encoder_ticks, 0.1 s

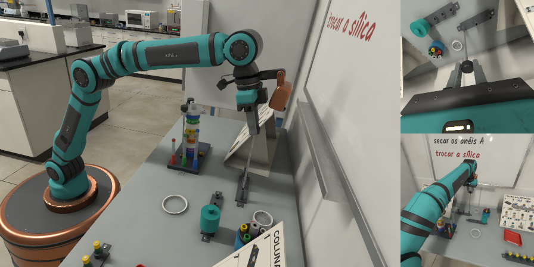R joints 14 25 53 1 85 0, 920 -207 282, 29 -6 -96, 23 97 1, 26. Camera 855 -831 588, -12 87 -49, 98 18 7
2204,2327,2655,2056,3014,2046,26

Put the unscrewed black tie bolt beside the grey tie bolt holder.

2205,2325,2665,2056,3005,2045,18
